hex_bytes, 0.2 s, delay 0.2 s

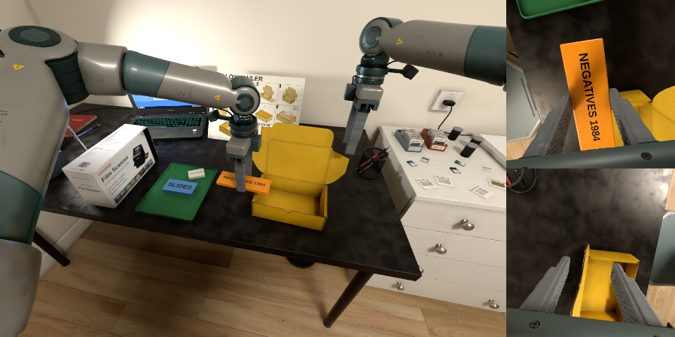R 272 339 509, -3 99 -12, -26 -12 -96, 60. L -26 443 469, -1 100 -1, 27 1 96, 54. Base. Head 12 40. Camera 559, 0 65 76, 100 0 0

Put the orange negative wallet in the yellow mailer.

8058008008008008008765C684488F8008008009B3800800800800800
